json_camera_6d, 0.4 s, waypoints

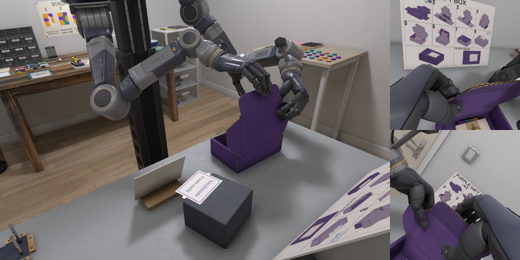R 171 -104 700, 45 87 18, 69 -21 -69, 53, tips 15 14 124, 21 84 126, 4 80 126, -12 80 122, -27 82 109. L 248 -52 725, -60 80 -4, -58 -40 71, 0, tips 14 -38 124, 21 -49 124, 3 -51 124, -12 -52 122, -28 -51 109. Base. Camera 473, -5 -87 -50
{"right": {"position": [0.171, -0.104, 0.700], "rotation": [0.568, -0.435, 0.699, 0.688, -0.215, -0.693], "gripper": 0.053, "thumb": [0.015, 0.014, 0.124], "index": [0.021, 0.084, 0.126], "middle": [0.004, 0.080, 0.126], "ring": [-0.012, 0.080, 0.122], "little": [-0.027, 0.082, 0.109]}, "left": {"position": [0.248, -0.052, 0.725], "rotation": [-0.553, -0.450, -0.701, -0.578, -0.400, 0.712], "gripper": 0.000, "thumb": [0.014, -0.038, 0.124], "index": [0.021, -0.049, 0.124], "middle": [0.003, -0.051, 0.124], "ring": [-0.012, -0.052, 0.122], "little": [-0.028, -0.051, 0.109]}, "base": [0.000, 0.000, 0.000]}

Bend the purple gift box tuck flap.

{"right": {"position": [0.162, -0.081, 0.731], "rotation": [0.566, -0.434, 0.701, 0.654, -0.281, -0.702], "gripper": 0.037, "thumb": [0.015, 0.014, 0.125], "index": [0.022, 0.074, 0.125], "middle": [0.004, 0.079, 0.126], "ring": [-0.012, 0.080, 0.121], "little": [-0.027, 0.082, 0.110]}, "left": {"position": [0.249, -0.052, 0.724], "rotation": [-0.548, -0.449, -0.706, -0.583, -0.401, 0.707], "gripper": 0.000, "thumb": [0.020, -0.073, 0.104], "index": [0.020, -0.032, 0.115], "middle": [0.004, -0.044, 0.120], "ring": [-0.012, -0.046, 0.119], "little": [-0.028, -0.049, 0.109]}, "base": [0.000, 0.000, 0.000]}
